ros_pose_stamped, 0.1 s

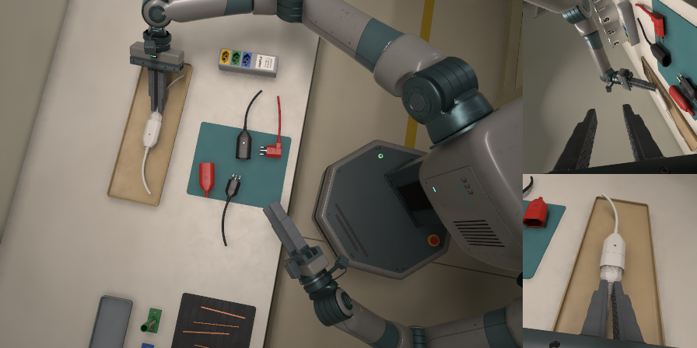R 586 -621 24, 48 54 -69, 75 -66 0, 8. L 458 -210 171, 4 -100 4, 29 -3 -96, 40. Camera 503 -178 1074, -7 -13 -99, -87 50 0
right_pose: {position: {x: 0.5856, y: -0.6213, z: 0.0237}, orientation: {x: -0.837, y: -0.376, z: -0.362, w: 0.162}}
right_gripper: {position: 0.0083}
left_pose: {position: {x: 0.4578, y: -0.2098, z: 0.1709}, orientation: {x: 0.088, y: 0.687, z: -0.711, w: 0.118}}
left_gripper: {position: 0.0403}

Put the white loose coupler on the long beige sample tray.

right_pose: {position: {x: 0.5857, y: -0.6205, z: 0.0224}, orientation: {x: -0.837, y: -0.376, z: -0.361, w: 0.163}}
right_gripper: {position: 0.0346}
left_pose: {position: {x: 0.4580, y: -0.2099, z: 0.1709}, orientation: {x: 0.088, y: 0.687, z: -0.711, w: 0.118}}
